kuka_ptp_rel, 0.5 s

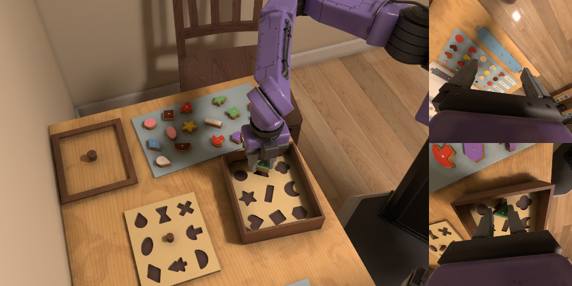R joints 105 94 71 123 -60 -105 13, 387 -402 850, 0 0 -100, -76 66 0, 32. L joints 132 -9 36 53 9 -98 64, 581 4 1028, 0 0 -100, 0 100 0, 94. Torso joints 670. Base. Camera 921 -141 1694, -49 -36 -80, -59 80 0

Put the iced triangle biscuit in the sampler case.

R: PTP_REL {A1 -1.08, A2 -0.49, A3 -1.82, A4 -0.65, A5 -2.86, A6 3.41, A7 -1.54}
R: GRIP(26.9)
L: PTP_REL {A1 -0.04, A2 -0.03, A3 0.00, A4 -0.07, A5 0.01, A6 -0.04, A7 0.01}
